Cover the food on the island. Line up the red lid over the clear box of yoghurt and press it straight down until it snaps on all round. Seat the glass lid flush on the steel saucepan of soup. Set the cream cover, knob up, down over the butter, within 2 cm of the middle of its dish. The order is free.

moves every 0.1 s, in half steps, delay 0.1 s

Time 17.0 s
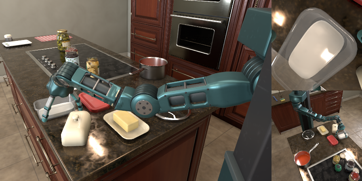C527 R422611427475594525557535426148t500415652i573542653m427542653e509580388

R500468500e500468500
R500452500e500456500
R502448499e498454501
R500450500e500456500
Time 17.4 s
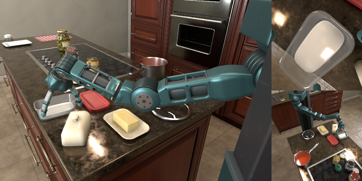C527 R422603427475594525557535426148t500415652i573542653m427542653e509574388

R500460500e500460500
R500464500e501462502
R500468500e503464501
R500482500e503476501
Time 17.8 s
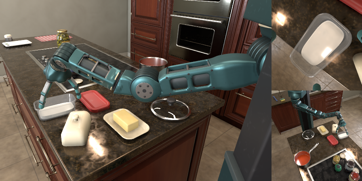C527 R422595427475594525557535426148t500415652i573542653m427542653e509565388

hold
hold
hold
hold
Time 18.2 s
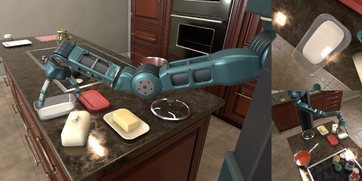C527 R422594427475594525557535426148t500415652i573542653m427542653e509562388

R503492501498506505500t500504500i498499500m502499500
R504484503494514510500t500509500i493496500m507496500
R508482507491522513500t500509501i494496501
R512480512491528518500t500503502i495497502m505497502
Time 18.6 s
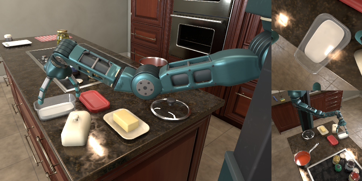C527 R422592427472593524551535421141t500422652i569540653m431540653e509563388

R515484513489532519500t500499500i500500499m500500499
R518486513489532519500t500501499i498499499m503499499
R519488515491532518500m501499499
R520490517491532518500t500504499i497498499m503498499
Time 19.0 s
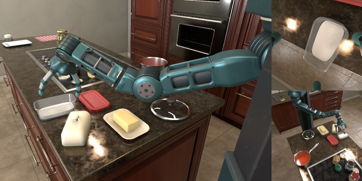C527 R425588430465591524527534410134t500424653i566538653m435537653e510565388

R520490517491532518500t500502501i497498501m503498501
R520492517491532518500t500505502i492496502m508495502
R520496517491532518500t500499500i499500500m501500500
R521496519492532520500t500502500i496497500m504498500
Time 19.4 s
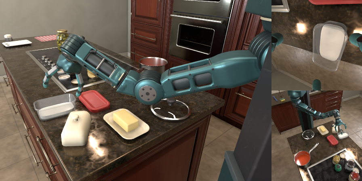C527 R429586433459587527501530405124t500428654i561535654m440535654e512568389

R521496519492532520500t500499499i503502499m496502499
R521496519491530518500
R521496516491530518500
R521498516491532518500
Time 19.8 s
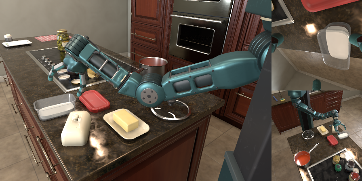C527 R433586437453583531476522405127t500428653i562536653m438536653e513571389

R520498517492532520500
R521500519492532520500
R521500519492532520500
R521502519491532518500
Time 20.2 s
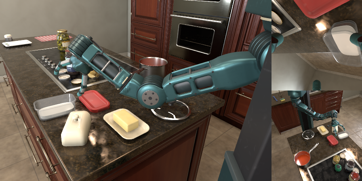C527 R437585441450578537452511413128t500427653i563536653m437536653e514573390

R521502519491532518500
R521502516492532520500
R521502516492532520500
R520504517494532519500
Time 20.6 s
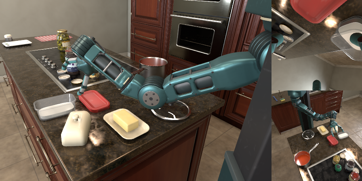C527 R441586445448573545433498426128t500427653i563536653m437536653e515574392

R520504517494532519500
R519506515494532519500
R519506515492532520500
R517508516492532520500
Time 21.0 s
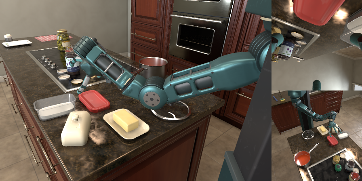C527 R445586449450568553419484444128t500427653i563536653m437536653e516575393

R517510516492530520500
R516512514494530519500
R515516513497530521500
R512520510498526523500
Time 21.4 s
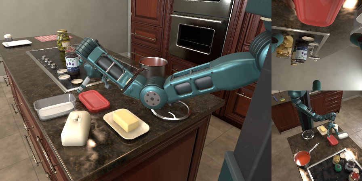C527 R449588452453564561412469464128t500427653i563536653m437536653e517576394

R510528506496520515500
R507532505494514505500
R502522504
R501508502
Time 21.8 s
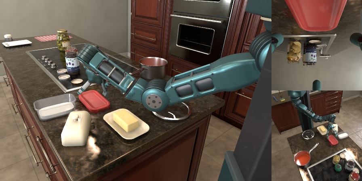C527 R451594454456562565411461477128t500427653i563536653m437536653e518578394

hold
hold
R499518498
R499538498
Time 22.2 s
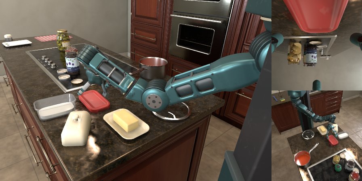C527 R451595454456562565411460477128t500427653i563536653m437536653e519578394

R500552500
R500550500
R500544500
R500532500
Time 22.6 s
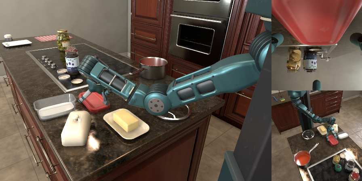C527 R451605454456562565411461477128t500427653i563536653m437536653e520581394

R502520499
hold
hold
hold
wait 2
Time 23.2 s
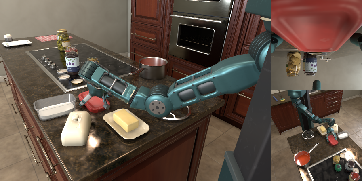C527 R451609454456562565411461477128t500427653i563536653m437536653e521583393

R500498500
hold
R500498500
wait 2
R500502500t500505500i499499500m501499500
R500504500t500510500i494496500m506496500
Rt500513500i491495500m509495500
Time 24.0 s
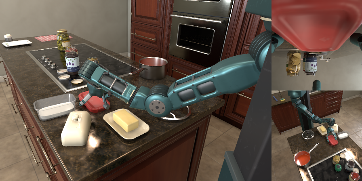C527 R451608454456562565411461477126t500430653i562536653m438536653e521583393

R500498500t500509500i491495500m509495500
R500476500t500503500i498499500m508495500
R500448500500498500500t500500501i491495501m507496501
R494420496500490500500t500509501i480488500m515491500
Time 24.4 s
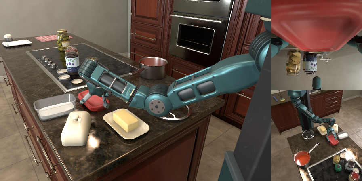C527 R450606454456562565411461477109t500437653i557533653m448530653e521582393

R488406490500482500500t500517500i472484498m522487498
R481408485499472498500t500520500i476486499
R475424481499466498500t500530497i470482495m519489495
R470446479499462498500t500522498i477486497m504497498
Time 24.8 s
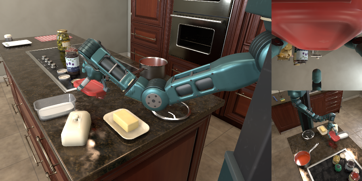C527 R447588451447563557415461464091t500436653i553531653m469518651e518578394

R469462478501462497500t500517499i482489498m494503501
R469472478502462499500t500512500i485490499m487508503
R469480478500462500500t500509500i487491500m487508502
R469488478499462498500t500507500i489492500m489506501
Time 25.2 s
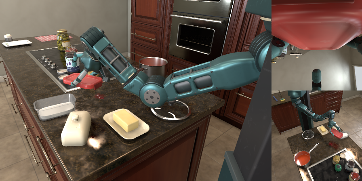C527 R440580446434563541428462442094t500438652i555532652m465520652e517575395

R467492478499462498500t500506500i490493500m492505500
R466496477499460498500t500505500i492493500m494504500
R466500477500462500500i493494500m496503500
R467502478500462500500i493495500m497502500
